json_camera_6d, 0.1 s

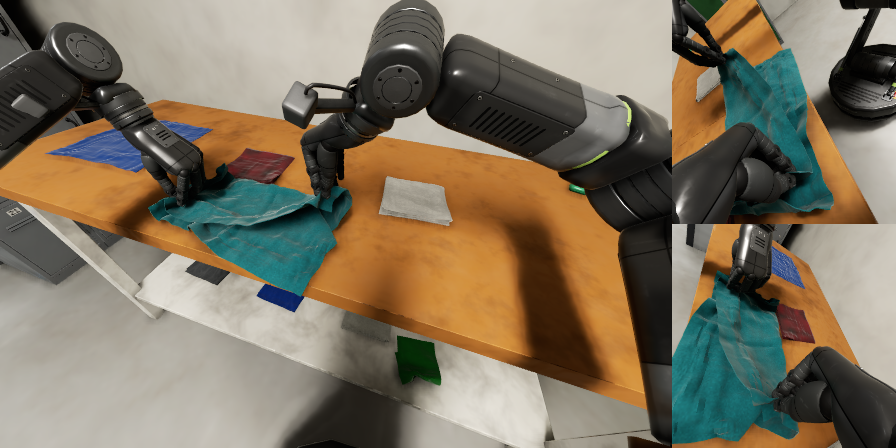R -24 -59 397, -4 72 69, -62 -56 55, 0, tips 13 41 125, 21 51 126, 1 50 126, -13 47 122, -27 49 109. L -303 -51 449, -25 68 69, -95 -30 -6, 0, tips 15 -40 125, 21 -51 126, 3 -46 125, -12 -47 121, -27 -49 110. Head -10 30. Camera 1213, 4 -73 -69
{"right": {"position": [-0.024, -0.059, 0.397], "rotation": [-0.781, 0.407, -0.473, -0.623, -0.557, 0.550], "gripper": 0.000, "thumb": [0.013, 0.041, 0.125], "index": [0.021, 0.051, 0.126], "middle": [0.001, 0.050, 0.126], "ring": [-0.013, 0.047, 0.122], "little": [-0.027, 0.049, 0.109]}, "left": {"position": [-0.303, -0.051, 0.449], "rotation": [-0.165, 0.675, -0.719, -0.954, -0.295, -0.059], "gripper": 0.000, "thumb": [0.015, -0.040, 0.125], "index": [0.021, -0.051, 0.126], "middle": [0.003, -0.046, 0.125], "ring": [-0.012, -0.047, 0.121], "little": [-0.027, -0.049, 0.110]}, "head": [-0.171, 0.519]}

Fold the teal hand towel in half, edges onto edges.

{"right": {"position": [-0.024, -0.059, 0.397], "rotation": [-0.781, 0.407, -0.473, -0.623, -0.557, 0.550], "gripper": 0.000, "thumb": [0.019, 0.078, 0.108], "index": [0.019, 0.031, 0.117], "middle": [0.005, 0.039, 0.120], "ring": [-0.013, 0.047, 0.122], "little": [-0.027, 0.050, 0.109]}, "left": {"position": [-0.295, -0.072, 0.437], "rotation": [-0.069, 0.692, -0.719, -0.982, -0.175, -0.074], "gripper": 0.000, "thumb": [0.019, -0.074, 0.107], "index": [0.019, -0.030, 0.115], "middle": [0.005, -0.037, 0.120], "ring": [-0.012, -0.047, 0.121], "little": [-0.027, -0.049, 0.110]}, "head": [-0.173, 0.519]}
